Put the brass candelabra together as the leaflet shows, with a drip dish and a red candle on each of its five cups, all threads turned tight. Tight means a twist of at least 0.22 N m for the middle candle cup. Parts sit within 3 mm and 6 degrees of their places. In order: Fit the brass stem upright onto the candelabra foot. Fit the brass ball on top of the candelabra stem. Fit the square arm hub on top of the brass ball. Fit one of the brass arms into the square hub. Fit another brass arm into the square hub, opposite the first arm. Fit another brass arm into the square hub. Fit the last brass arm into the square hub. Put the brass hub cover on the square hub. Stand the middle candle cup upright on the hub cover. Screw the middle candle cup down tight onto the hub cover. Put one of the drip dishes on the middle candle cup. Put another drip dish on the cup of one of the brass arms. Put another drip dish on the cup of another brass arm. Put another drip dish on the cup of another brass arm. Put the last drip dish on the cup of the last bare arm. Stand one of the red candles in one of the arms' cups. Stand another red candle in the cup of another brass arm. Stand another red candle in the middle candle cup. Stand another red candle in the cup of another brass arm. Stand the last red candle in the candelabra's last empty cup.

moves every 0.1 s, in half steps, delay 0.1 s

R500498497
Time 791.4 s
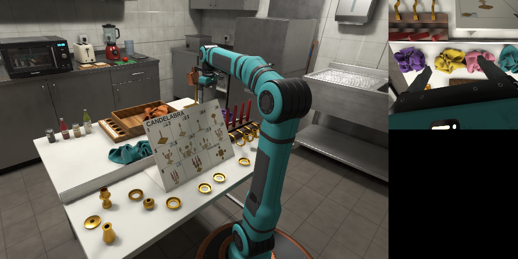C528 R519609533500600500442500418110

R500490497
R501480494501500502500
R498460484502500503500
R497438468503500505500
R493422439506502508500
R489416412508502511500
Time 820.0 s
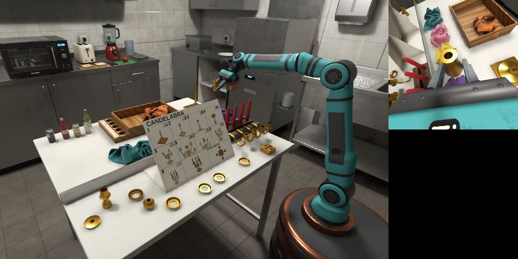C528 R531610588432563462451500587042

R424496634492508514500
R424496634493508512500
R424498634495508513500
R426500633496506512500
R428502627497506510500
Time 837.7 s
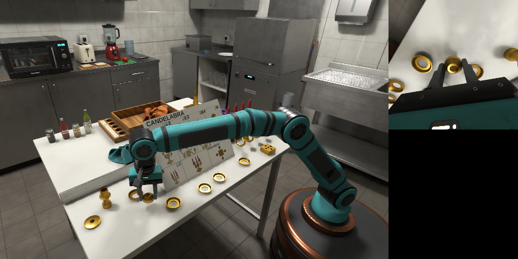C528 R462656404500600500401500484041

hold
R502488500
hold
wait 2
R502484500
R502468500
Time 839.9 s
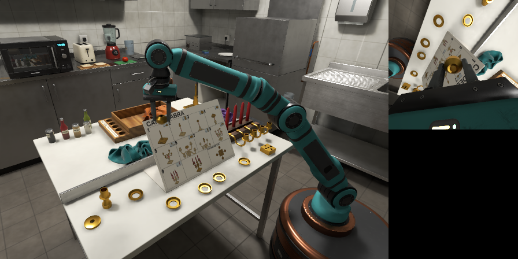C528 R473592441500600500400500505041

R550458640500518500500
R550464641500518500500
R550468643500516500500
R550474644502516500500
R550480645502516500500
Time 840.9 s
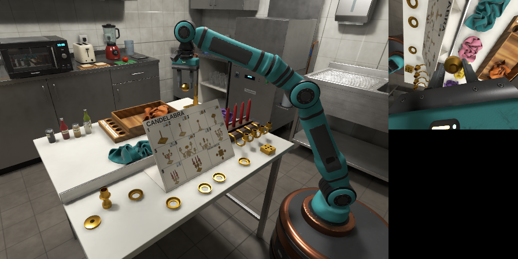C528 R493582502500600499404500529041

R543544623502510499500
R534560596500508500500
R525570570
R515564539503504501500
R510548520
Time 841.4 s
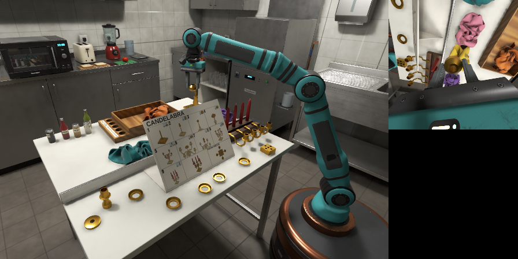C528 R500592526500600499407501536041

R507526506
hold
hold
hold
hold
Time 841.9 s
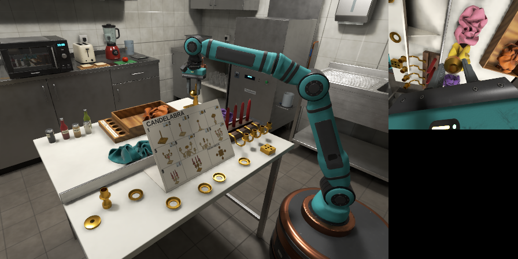C528 R501599528500600500407500537041

B500497500
B498489500
B497478500
R505494502498500501500 B495467500
B494456500
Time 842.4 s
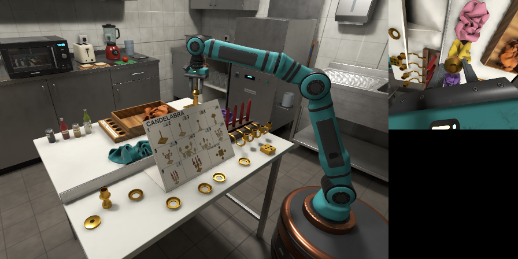C528 R506599533500600501407500537041

B492448500
B492441500
B491437500
R503496501 B491435500
B490435499
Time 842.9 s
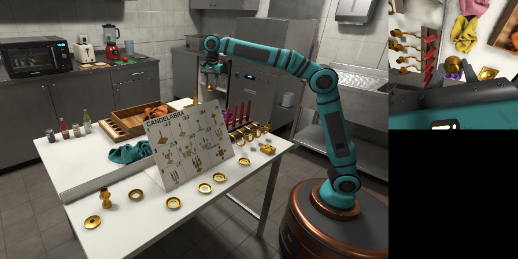C528 R527599555500600500407500537041

B490437499
B491441500
B493448500
B494456500
B495466500
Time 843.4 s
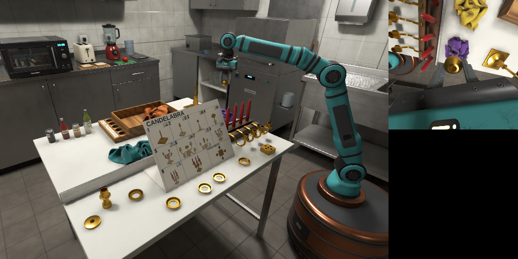C528 R549599579500600500407500537041

B497477500
B499489500
B503496500
B511498500
B522495500
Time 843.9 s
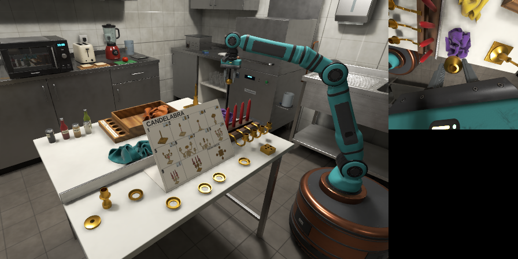C528 R554599585500600500407500537041

B532492499
B541490499
B548489500
B554488500
B559486500
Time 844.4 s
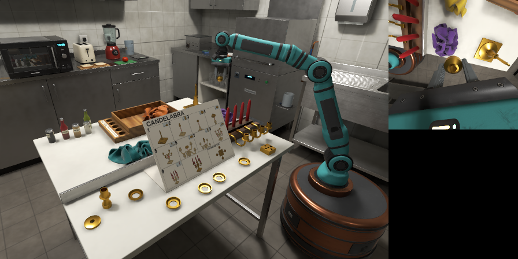C528 R540599602500600500407500537041

B561485500
B561485499
B559486499
B556487500
B551488500
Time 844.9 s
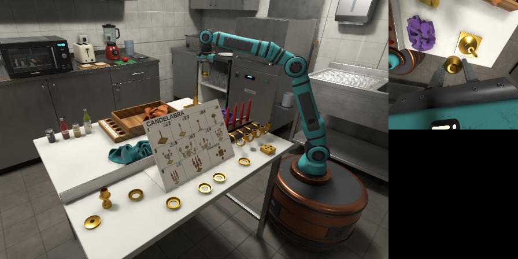C528 R518599627500600500407500537041

B544490499
B535492499
B525494500
B515496500
hold
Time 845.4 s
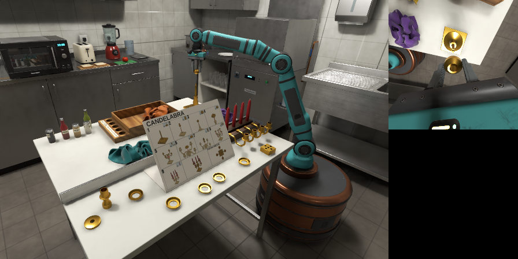C528 R505599642500600500407500537041

hold
hold
hold
R501504497
R503512490
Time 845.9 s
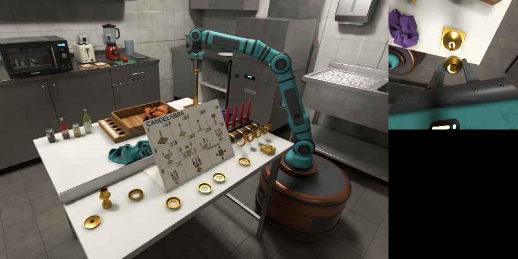C528 R505599643500600500407500538041

R504532488500498500500
R503550490500496500500
R502564495
R504564499500496500500
R504552499
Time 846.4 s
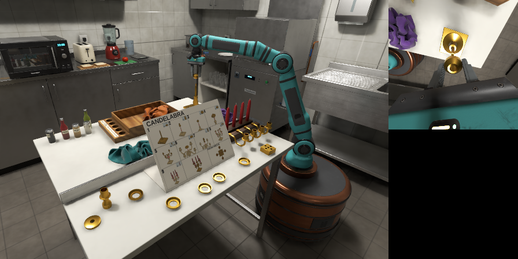C528 R505608641500600500407500536041

R504536500
R503518501
R503506501
hold
hold
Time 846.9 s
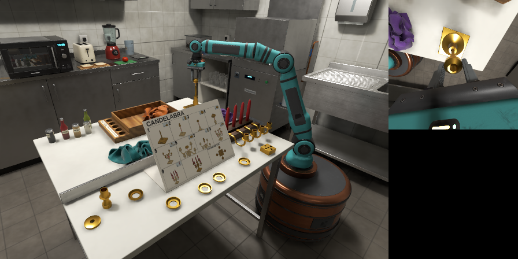C528 R505615641500600500406500535041

R504500499
R504504499
R504512499503500501500
R504518500
R504524500
R503526501500500500500
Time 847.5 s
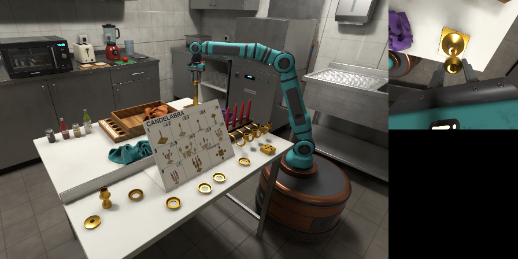C528 R505618641500600501406500535041

R503532501
R503540501
R503554501
R502562499
R502568499
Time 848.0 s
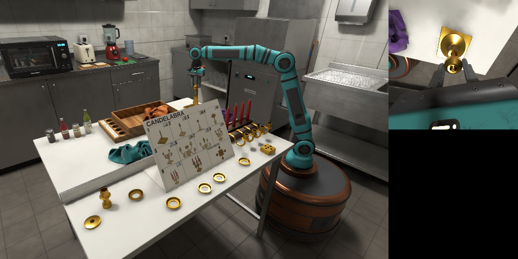C528 R505627641500600501406500535041

R502564499
R503550501
R503534501
R503516501
hold
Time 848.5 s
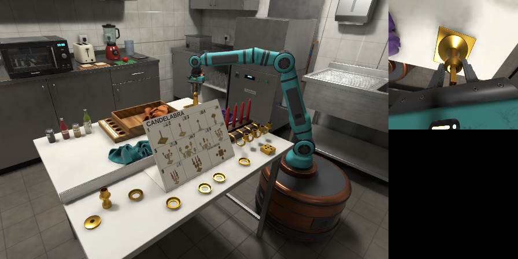C528 R505639641500600501406500535041

hold
R502498499500500500521
hold
hold
R504498500
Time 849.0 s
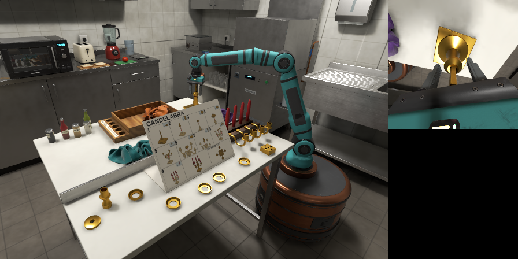C528 R505639641500600501406500535062

R504496500
R503484501
R504468499
R507444491500496500500
R514424475500490500500
R528418443500480500500
R542422409501472502500
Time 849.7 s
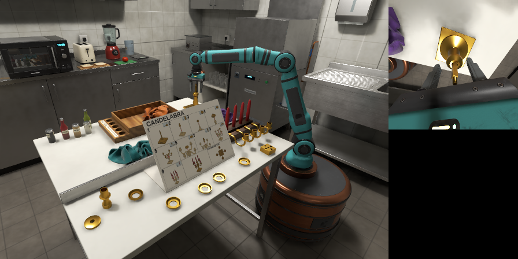C528 R506632639501600501406500533062

R554436380500462500500
R559450364498456501500
R562464358498450500500
R563474356498448500500
R567478355500442500500
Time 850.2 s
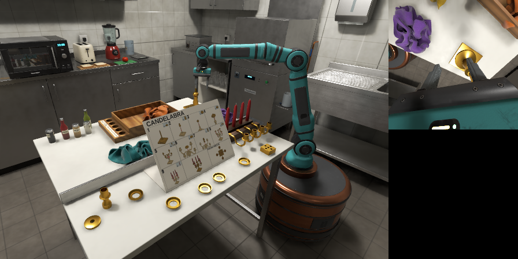C528 R516620615500600501400500506062

R568482357500438500516
R572484358498434500500
R574484359498432500500
R579484361498430499500
R582484363498428499500
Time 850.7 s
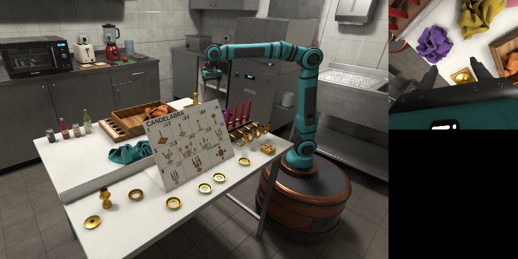C528 R530616585499600501408500462078

R588484366498426499500
R592482369498424499500
R596484372498424499500
R602484375497424500500
R605484380497424500500
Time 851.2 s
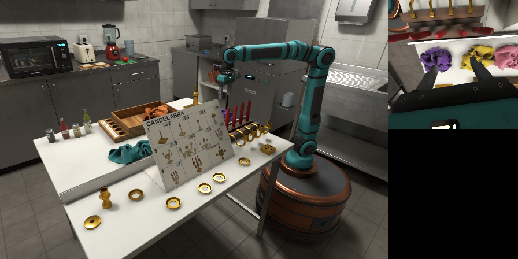C528 R548613557500600501441501420078

R609484381498424501500
R611486385500426500500
R615490386499428498500
R617500389498430498500
R615514391498432498500
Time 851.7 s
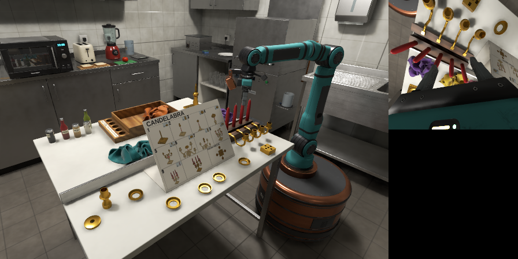C528 R570611532499600501491501400078

R612536398498436498500
R604560403498438498500
R589586417498444500500
R576610429498448499500
R559630446498452499500
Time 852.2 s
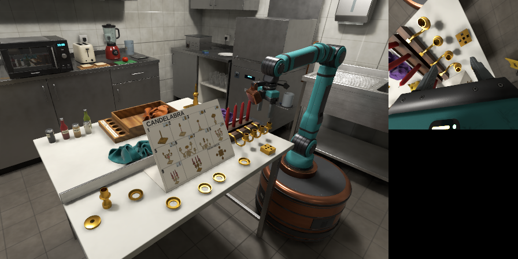C528 R592619510499600501538501407078

R544640461498456499500
R528638477498464499500
R517624485498472499500
R509592494498482499500
R505562497
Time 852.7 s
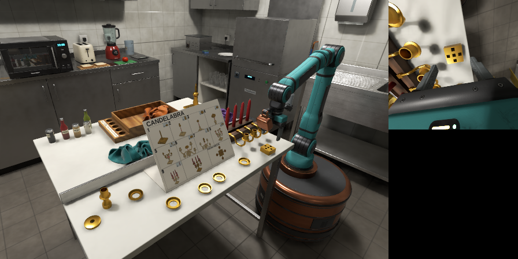C528 R601647502500600501564500423078

R504532501499496502500
hold
R503502500
hold
hold
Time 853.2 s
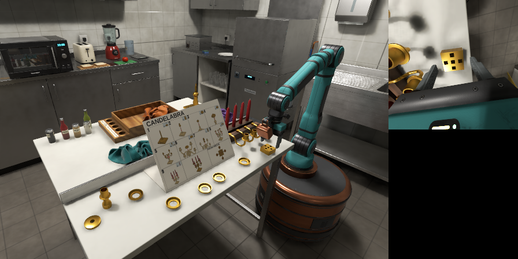C528 R601656502500600500567500426078

hold
hold
hold
R500500500
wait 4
R501508501500506500500
R501518501500512500500
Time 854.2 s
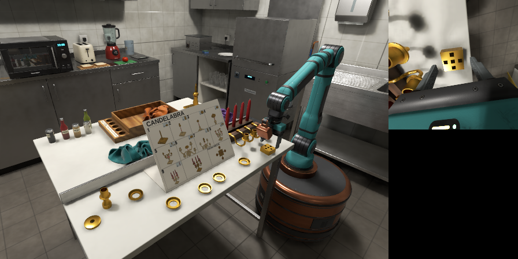C528 R601656502500600500567500426078

R501532501500516500500
R502538501500514500500
R502540501
R502534501
R503520500500502500500
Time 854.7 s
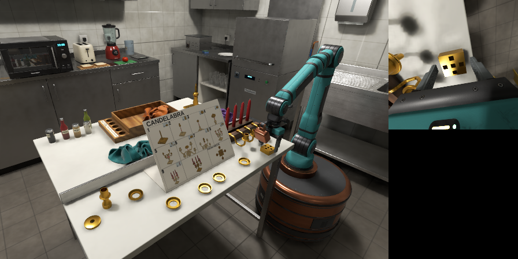C528 R601663502500600500560500420078

R503508500
hold
hold
R502498501500500500460
R502498501500500500460
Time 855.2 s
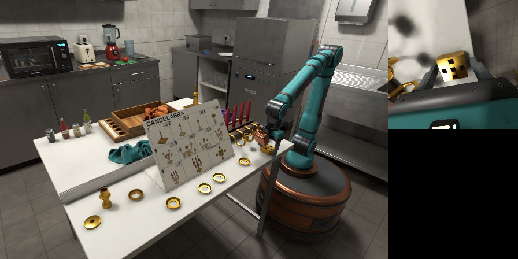C528 R601666502500600500560500420078

R502498501500500500460
R503498500500500500460
R503498500500500500490
R503498500500500500490
R503492500500500500490
R502480501
R502464501
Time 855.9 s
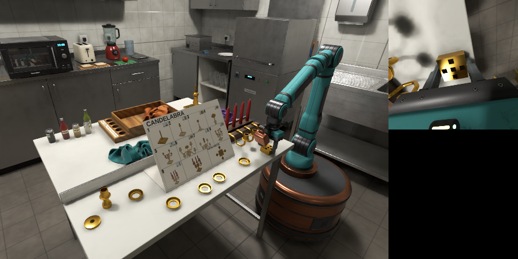C528 R601665502500600500560500420056

R502448501
R503442500
R503446500
R503460500
hold
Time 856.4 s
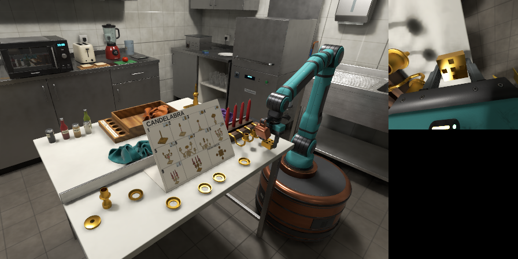C528 R601656502500600500560500420056

hold
hold
hold
R502484501
R500468503
R498438506
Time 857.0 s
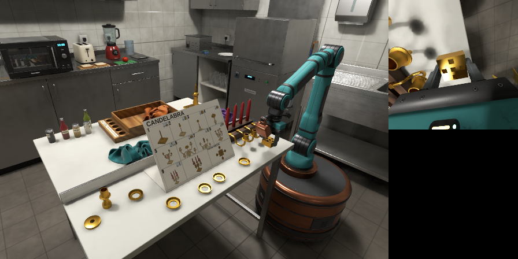C528 R601653502500600500560500420056

R494412515
R484390528
R472382544
R459384562500498500500
R446392580
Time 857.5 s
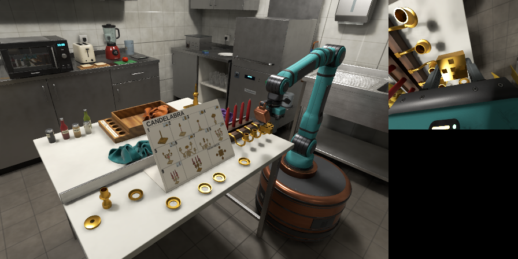C528 R597634507500600500560499420056

R437406595
R428420609
R424434618
R420446623502498501500
R418458626
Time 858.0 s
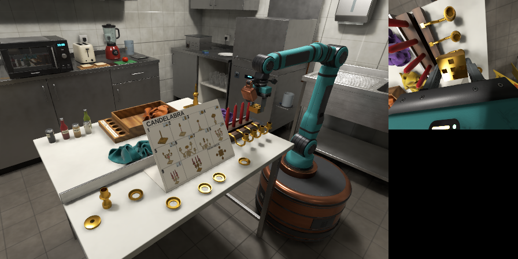C528 R583617528501600499560499420056

R416466627
R414474628
R413482630
R413488630502498501500
R413492630
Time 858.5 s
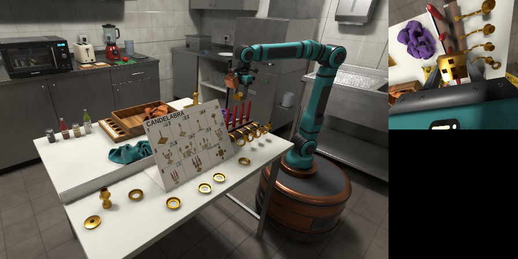C528 R564611555501600499561499421056

R414496631
R414498630
R413500630502498501500
R413500630
R413500630
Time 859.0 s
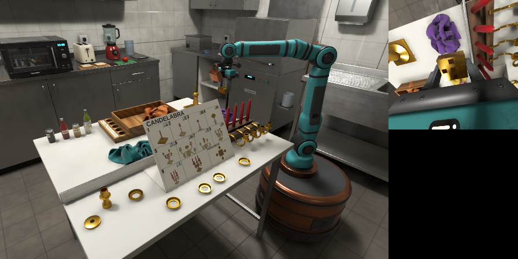C528 R546611582501600499562499422056

R413502633
R413504632502498501500
R413504632
R414504631
R413504630
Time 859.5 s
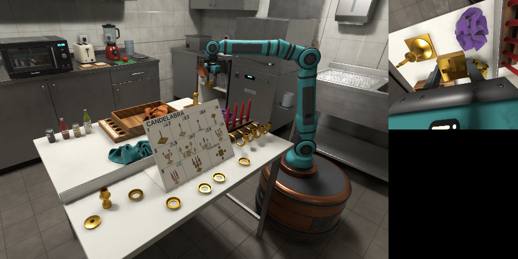C528 R527611609500600499563499422056

R414506629
R417508625
R426510610502498501500
R439512592
R461514561
